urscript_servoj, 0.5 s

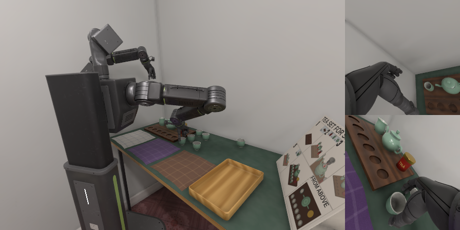R joints 63 83 -103 138 16 -60 88, 369 -288 49, 0 0 -100, 99 -11 0, 66, tips 13 0 104, 20 79 105, 5 79 105, -9 34 55, -18 33 50. L joints 126 12 -99 76 91 -81 65, 568 -18 439, 0 0 -100, -100 0 0, 81, tips 13 10 103, 18 -89 104, 3 -90 105, -11 -90 102, -24 -88 86. Torso joints 690. Base. Camera -581 -550 483, 91 31 -27, 30 -95 -6
servoj([1.0983, 1.4407, -1.7922, 2.4085, 0.2770, -1.0481, 1.5290]) # right
rq_move(46) # right
set_thumb([0.013, 0.000, 0.104]) # right
set_index([0.020, 0.079, 0.105]) # right
set_middle([0.005, 0.079, 0.105]) # right
set_ring([-0.009, 0.034, 0.055]) # right
set_little([-0.018, 0.033, 0.050]) # right
servoj([2.1932, 0.2035, -1.7268, 1.3333, 1.5859, -1.4096, 1.1299]) # left
rq_move(0) # left
set_thumb([0.013, 0.010, 0.103]) # left
set_index([0.018, -0.089, 0.104]) # left
set_middle([0.003, -0.090, 0.105]) # left
set_ring([-0.011, -0.090, 0.102]) # left
set_little([-0.024, -0.088, 0.086]) # left
set_torso([0.690])
set_base([0.000, 0.000, 0.0000])

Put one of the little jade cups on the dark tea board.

servoj([1.0657, 1.4144, -1.8047, 2.3731, 0.2288, -1.0318, 1.5623]) # right
set_base([0.000, 0.000, 0.0001])
